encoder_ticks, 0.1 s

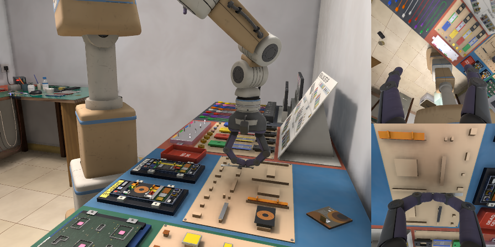R joints 22 60 -53 82 -58 -24 -42, 268 -471 844, 1 -1 -100, -72 69 -1, 0, tips 0 -8 130, 0 7 130. L joints 134 1 -116 81 -73 46 -103, 396 100 1287, 0 0 -100, 0 -100 0, 126, tips 0 75 146, 0 -74 147. Torso joints 685. Base. Camera -168 -1044 1145, 41 88 -26, 91 -42 0
2295,2733,1447,2979,1390,1773,1565,0,0,-8,130,0,7,130,3567,2063,730,2975,1213,2576,874,126,0,75,146,0,-74,147,685,0,0,2048

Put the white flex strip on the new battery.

2217,2767,1444,3121,1425,1722,1646,0,0,-5,128,0,2,128,3567,2062,729,2974,1213,2576,874,126,0,75,146,0,-74,147,685,0,0,2048
